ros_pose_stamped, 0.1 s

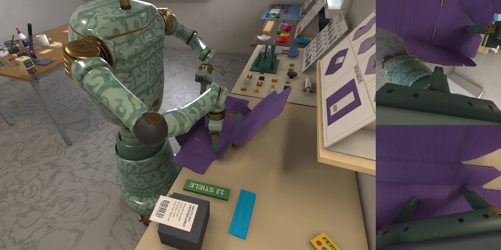R 474 -62 755, 6 1 -100, 17 -98 0, 109. L 324 157 800, 10 -64 -76, -3 -76 64, 0. Base. Camera 653 -687 1360, -35 70 -63, 91 40 -7
right_pose: {position: {x: 0.4737, y: -0.0624, z: 0.7553}, orientation: {x: -0.996, y: -0.087, z: -0.033, w: 0.003}}
right_gripper: {position: 0.1094}
left_pose: {position: {x: 0.3243, y: 0.1568, z: 0.8001}, orientation: {x: 0.938, y: 0.001, z: 0.051, w: 0.343}}
left_gripper: {position: 0.0000}
base: {forward: 0.0000, left: 0.0000, turn_left: 0.000}

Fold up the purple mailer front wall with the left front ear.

right_pose: {position: {x: 0.4720, y: -0.0643, z: 0.7458}, orientation: {x: -0.995, y: -0.092, z: -0.030, w: 0.001}}
right_gripper: {position: 0.1100}
left_pose: {position: {x: 0.3270, y: 0.1957, z: 0.7820}, orientation: {x: 0.944, y: -0.050, z: -0.017, w: 0.325}}
left_gripper: {position: 0.0003}
